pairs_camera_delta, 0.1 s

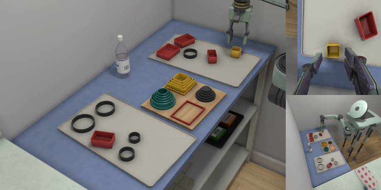R 401 -239 1531, 6 78 62, -89 -24 38, 49. Base. Camera 883, -6 -78 -62

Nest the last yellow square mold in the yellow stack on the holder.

position x=+0 y=+3 z=+2 rotation rx=+0.1 ry=+0.1 rz=+0.0 | base forward=+0 left=+0 turn_left=+0.0
